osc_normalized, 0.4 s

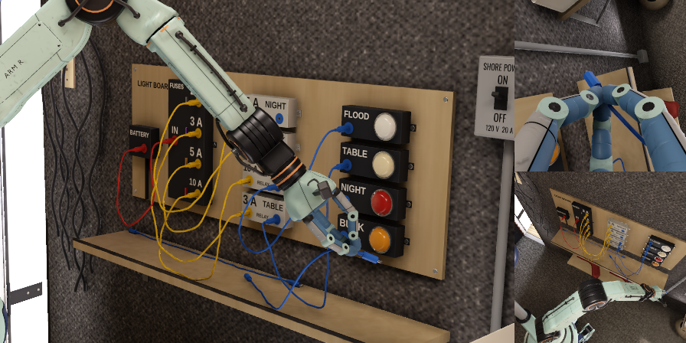R 560 -361 207, 55 -40 -73, -55 49 -68, 0, tips 0 -3 147, 5 5 148, -5 5 148. Base. Camera -320 -1475 583, 52 84 -18, 85 -52 2

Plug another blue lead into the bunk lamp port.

[0.054, 0.499, -0.066, 0.221, -0.138, 0.540, 0.01, 0.000, 0.000, 0.000, 0.000, 0.000, 0.000, 0.000, 0.000, 0.000, 0.000, 0.000, 0.000]
